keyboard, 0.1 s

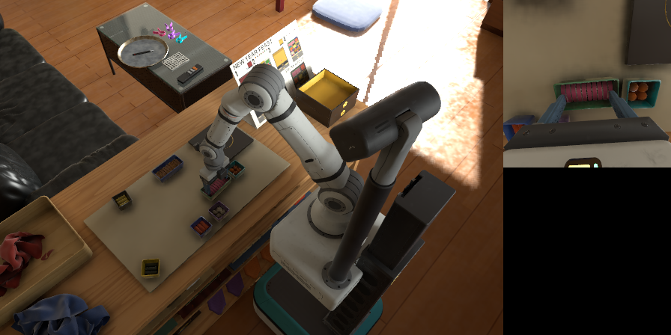R -134 1255 838, -1 100 1, 64 0 77, 82. Base. Camera 1308, 0 81 59, 100 0 0

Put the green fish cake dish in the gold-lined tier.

> f2 z17
